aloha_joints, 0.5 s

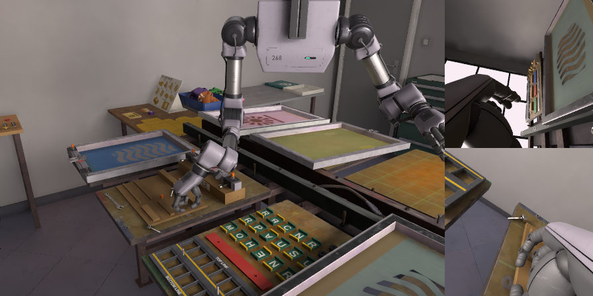R joints -10 2 92 -33 -65 69, 379 -366 19, -1 0 -100, 52 -86 -1, 12, tips 15 27 109, 23 65 109, 5 43 74, -11 40 66, -27 37 60. L joints -24 35 132 -11 -51 4, 427 413 282, 42 53 -74, -90 36 -26, 96, tips 15 12 123, 26 -105 124, 5 -106 125, -16 -106 122, -40 -102 103. Torso joints 707. Base. Camera 1419 -141 668, -93 -9 -36, -9 100 0
[-0.417, 0.610, 2.307, -0.184, -0.898, 0.065, 1.00, 0.015, 0.012, 0.123, 0.026, -0.105, 0.124, 0.005, -0.106, 0.125, -0.016, -0.106, 0.122, -0.040, -0.102, 0.103, -0.181, 0.029, 1.603, -0.569, -1.138, 1.205, 0.12, 0.015, 0.027, 0.109, 0.023, 0.065, 0.109, 0.005, 0.043, 0.074, -0.011, 0.040, 0.066, -0.027, 0.037, 0.060, 0.707, 0.000, 0.000, 0.000]

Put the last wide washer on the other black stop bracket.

[-0.417, 0.612, 2.307, -0.184, -0.898, 0.067, 1.00, 0.015, 0.012, 0.123, 0.026, -0.105, 0.124, 0.005, -0.106, 0.125, -0.016, -0.106, 0.122, -0.040, -0.102, 0.103, -0.170, 0.030, 1.514, -0.591, -1.070, 1.254, 0.12, 0.015, 0.028, 0.109, 0.023, 0.065, 0.109, 0.005, 0.043, 0.074, -0.011, 0.040, 0.066, -0.027, 0.037, 0.059, 0.707, 0.000, 0.000, 0.000]
